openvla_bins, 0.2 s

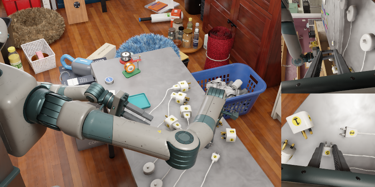R 292 211 1492, 2 76 65, -56 55 -63, 31. L 31 116 1428, 87 46 -15, -26 71 66, 37. Camera 1151, -2 -76 -65

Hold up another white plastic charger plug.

126 122 121 128 128 128 38 128 128 128 128 128 128 74
